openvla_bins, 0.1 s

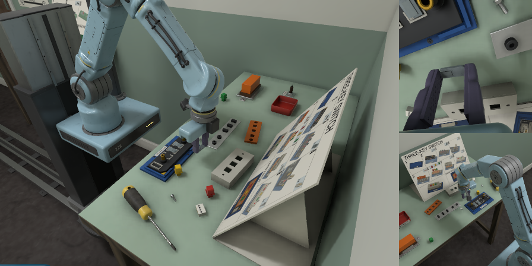R 12 28 734, 1 80 60, 66 -46 59, 28. Camera 513, -2 -80 -61

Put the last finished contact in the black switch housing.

122 128 127 128 108 113 87
